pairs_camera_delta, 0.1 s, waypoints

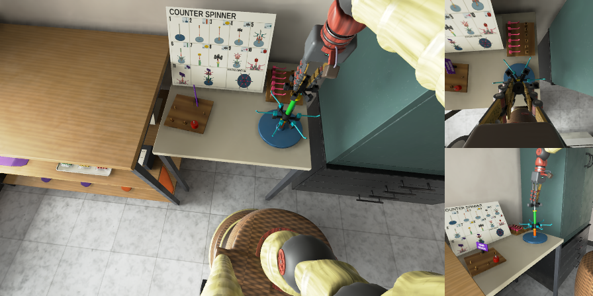R 242 -197 592, 3 22 97, 99 12 -6, 25. Base. Camera 731, 0 -42 -91

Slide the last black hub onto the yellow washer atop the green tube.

position x=+0 y=+10 z=+23 rotation rx=+0.2 ry=+0.0 rz=+0.0 grip=-24 | base forward=+0 left=+0 turn_left=+0.0
